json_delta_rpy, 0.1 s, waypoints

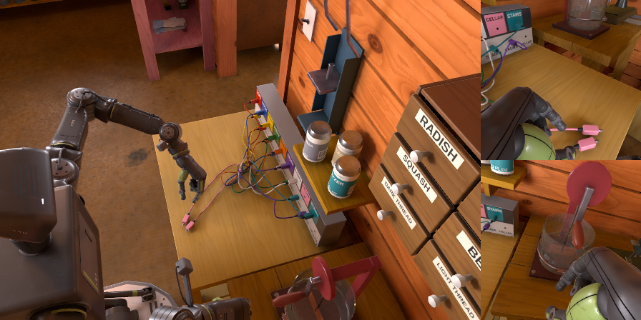R 394 -213 255, 9 36 -93, 97 -24 0, 12, tips 15 28 125, 15 65 125, 6 44 74, -10 41 66, -22 39 59. L 372 219 65, -35 -53 -77, -83 56 0, 12, tips 15 -28 125, 15 -65 125, 6 -44 74, -10 -40 66, -21 -39 60. Base. Camera 326 -481 1125, 19 59 -78, 96 -29 1

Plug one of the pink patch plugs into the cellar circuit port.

{"right": {"position": {"x": 0.0, "y": -0.3, "z": -0.1}, "rotation": {"roll": -0.2, "pitch": 0.2, "yaw": -0.1}, "thumb": {"thumb_x": -0.2, "thumb_y": -0.5, "thumb_z": 0.0}, "index": {"index_x": -0.8, "index_y": 0.9, "index_z": 0.1}, "middle": {"middle_x": -0.2, "middle_y": -0.1, "middle_z": -0.2}, "ring": {"ring_x": 0.0, "ring_y": 0.0, "ring_z": 0.1}, "little": {"little_x": 0.4, "little_y": 0.1, "little_z": -0.9}}, "left": {"position": {"x": -12.7, "y": -17.2, "z": -17.8}, "rotation": {"roll": 0.0, "pitch": 0.0, "yaw": 0.4}, "thumb": {"thumb_x": 0.6, "thumb_y": 0.0, "thumb_z": 0.3}, "index": {"index_x": -0.2, "index_y": -0.4, "index_z": 0.0}, "middle": {"middle_x": 0.0, "middle_y": 0.1, "middle_z": 0.0}, "ring": {"ring_x": 0.0, "ring_y": 0.0, "ring_z": 0.1}, "little": {"little_x": 0.2, "little_y": 0.0, "little_z": 0.1}}, "base": {"forward": 0.2, "left": -0.1, "turn_left": -0.1}}
